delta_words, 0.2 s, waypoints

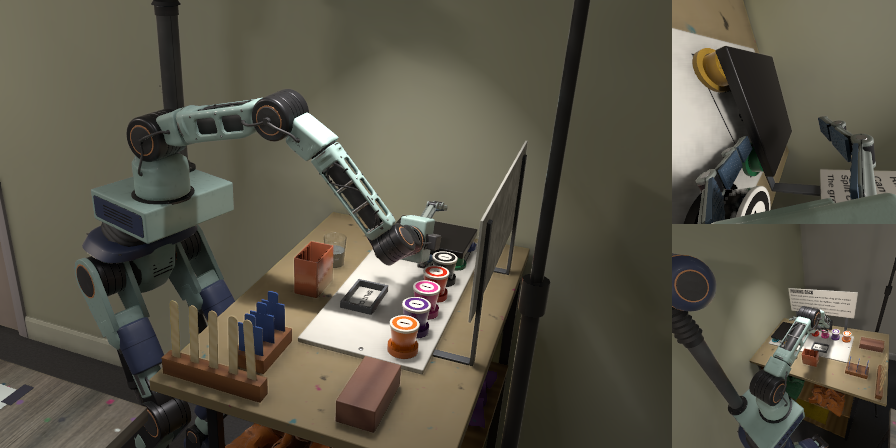R 258 684 1472, 46 29 84, 11 -96 27, 112. Base. Camera 775, 1 41 91, 100 -2 0

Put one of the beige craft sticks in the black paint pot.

R left 9 up 3 near 15 tipaway 0 B500500500
